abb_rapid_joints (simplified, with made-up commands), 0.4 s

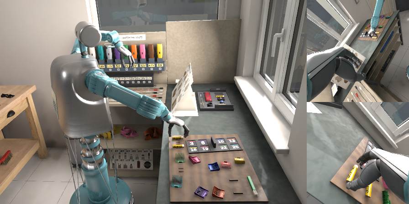R joints 76 65 -105 116 26 -69 104, 454 -346 39, 0 1 -100, 86 -51 0, 74, tips 15 2 124, 21 91 125, 4 91 125. L joints 141 63 -112 132 108 -55 13, 372 160 353, 0 0 -100, -58 82 0, 30, tips 15 -24 125, 21 -69 125, 4 -69 125. Torso joints 325. Base. Camera -236 -1415 878, 41 80 -44, 88 -47 -5
T_ROB_R: MoveAbsJ [75.9,64.8,-104.6,115.6,25.9,-68.6,104.3], v10, fine, tool0;
T_ROB_R: g_MoveTo 73.6;
T_ROB_R: Set_thumb [15.0,2.3,124.4];
T_ROB_R: Set_index [21.1,90.8,125.1];
T_ROB_R: Set_middle [4.2,91.1,125.2];
T_ROB_L: MoveAbsJ [140.6,62.6,-111.8,131.7,108.4,-54.6,13.2], v10, fine, tool0;
T_ROB_L: g_MoveTo 29.7;
T_ROB_L: Set_thumb [15.0,-24.5,124.5];
T_ROB_L: Set_index [21.1,-69.4,125.3];
T_ROB_L: Set_middle [3.8,-68.9,125.0];
Set_torso [325.4];
Set_base [0.0,0.0,0.0];

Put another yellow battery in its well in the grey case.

T_ROB_R: MoveAbsJ [74.3,63.7,-104.8,113.8,24.5,-67.5,105.4], v40, fine, tool0;
T_ROB_R: g_MoveTo 72.6;
T_ROB_R: Set_thumb [15.0,3.7,124.4];
T_ROB_R: Set_index [21.1,88.9,125.1];
T_ROB_R: Set_middle [4.2,90.5,125.2];
T_ROB_L: g_MoveTo 29.9;
T_ROB_L: Set_thumb [15.2,-23.8,124.6];
T_ROB_L: Set_index [21.1,-68.8,125.3];
T_ROB_L: Set_middle [3.8,-69.0,125.0];
Set_base [0.2,0.0,0.0];
